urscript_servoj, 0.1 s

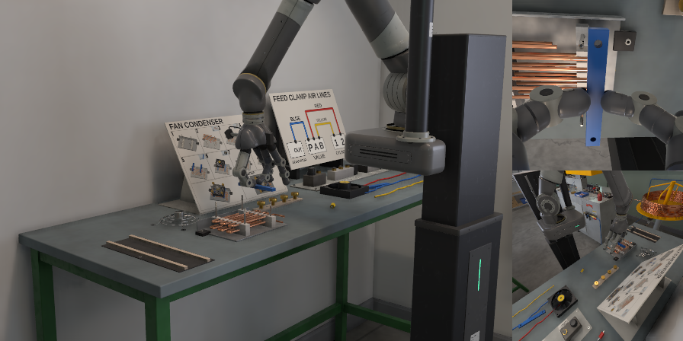R joints -68 27 -28 126 8 38 102, 373 272 111, 1 -6 -100, 10 -99 6, 8, tips 0 -19 158, 30 95 176, 0 13 160, -30 96 176. Torso joints 849. Base. Camera -866 1416 466, 72 -67 -18, -68 -73 0
servoj([-1.1781, 0.4769, -0.4817, 2.1990, 0.1338, 0.6626, 1.7769])
rq_move(241)
set_thumb([0.000, -0.019, 0.158])
set_index([0.030, 0.095, 0.176])
set_middle([0.000, 0.013, 0.160])
set_ring([-0.030, 0.096, 0.176])
set_torso([0.849])
set_base([0.000, 0.000, 0.0000])

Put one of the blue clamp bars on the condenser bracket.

servoj([-1.1875, 0.4861, -0.4747, 2.1994, 0.1442, 0.6521, 1.7886])
rq_move(255)
set_thumb([0.000, -0.014, 0.155])
set_index([0.030, 0.094, 0.176])
set_middle([0.000, 0.002, 0.154])
set_ring([-0.030, 0.095, 0.176])
set_base([0.000, 0.000, 0.0001])
